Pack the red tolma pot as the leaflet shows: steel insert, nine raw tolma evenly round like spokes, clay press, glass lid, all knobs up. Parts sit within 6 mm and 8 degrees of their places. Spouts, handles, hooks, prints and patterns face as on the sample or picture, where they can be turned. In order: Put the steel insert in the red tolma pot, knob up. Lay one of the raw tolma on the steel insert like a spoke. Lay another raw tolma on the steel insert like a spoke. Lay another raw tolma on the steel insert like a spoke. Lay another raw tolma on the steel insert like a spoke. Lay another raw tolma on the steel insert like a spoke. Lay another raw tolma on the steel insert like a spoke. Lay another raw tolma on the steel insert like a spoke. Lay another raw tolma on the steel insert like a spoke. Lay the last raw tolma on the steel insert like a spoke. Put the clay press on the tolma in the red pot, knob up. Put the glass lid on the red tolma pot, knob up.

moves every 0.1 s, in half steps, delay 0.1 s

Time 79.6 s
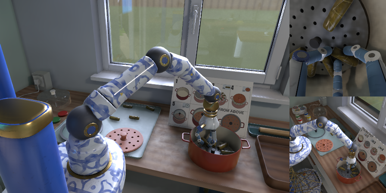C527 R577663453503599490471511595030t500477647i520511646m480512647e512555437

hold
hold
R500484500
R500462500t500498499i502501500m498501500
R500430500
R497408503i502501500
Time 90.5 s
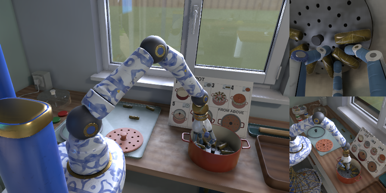C527 R570664448516598490415519549032t500476646i521512646m479512646e507544432

R500432500
R496408502500500497500t500498500
R482398511498496493500
R465406525494494489500
R441438544491494484500
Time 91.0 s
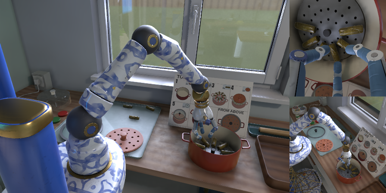C527 R568643450520597490415522547036t500474646i523513647m477513646e495531429

R420470560490494481500
R409494566490492481500e412484547
R406506566492492482500e414494551
R407516567492492482500
R407518567490492481500
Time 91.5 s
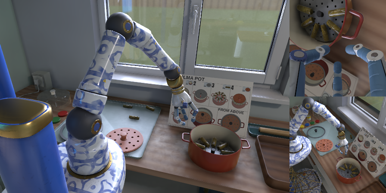C527 R547637466537592485417540539037t500474646i523513647m477513646e472527440

R409522566490492481500
R409524566490492481500
R409526566490492481500
R409526566493492481500
R409528566493492481500
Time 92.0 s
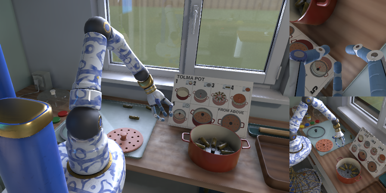C527 R524643483555582482424558529037t500474646i523513647m477513646e450534453

R410528564492492482500
R410528564492492482500
R411528563492492482500
R411528563492494482500e429568528
R420526560493494483500
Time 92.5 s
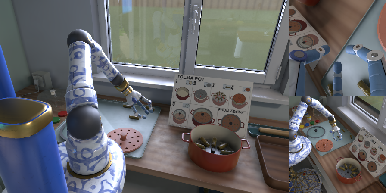C527 R500650501569570481433572519037t500474646i523513647m477513646e431550463

R439520544
R462512528498498496500
R482506514
hold
hold
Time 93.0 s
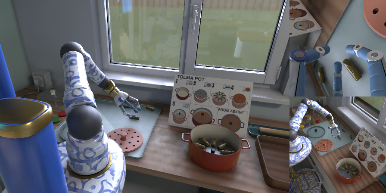C527 R489653510574564480438577516037t500474646i523513647m477513646e425558465

hold
hold
R498508511
R496516526
R492528539
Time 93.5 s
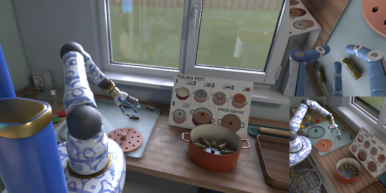C527 R488654511574564481438577516037t500474646i523513647m477513646e426560467

R491536543
R495538530
R498534511
R499528501501500501500
R500524500
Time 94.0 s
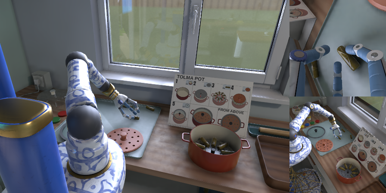C527 R487663518574564480438577516037t500474646i523513647m477513646e427570471

R500514500
R500504500
hold
Rt500505500i495497500m504498500
Rt500510500i491495500m509495500
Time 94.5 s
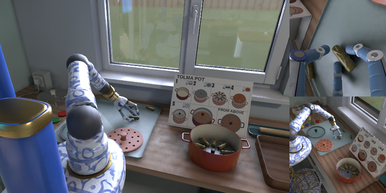C527 R487666519574564480438576516035t500475646i522513647m478513646e427571471

Rt500502499i497498499m503499499
Rt500501500i499499500m501500500
Rt500504500i497498500m503498500
Rt500502500i497498499m503498499
Rm503498499
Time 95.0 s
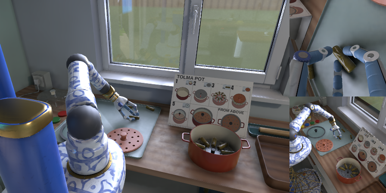C527 R487666519574564481438576516022t500482646i517509647m483510647e427571471

Rt500502500i497499500m503498500
Ri497499499m502499499
Rm502499499
Rt500499500i499500500m501500500
Rt500501499i497499499m503499499
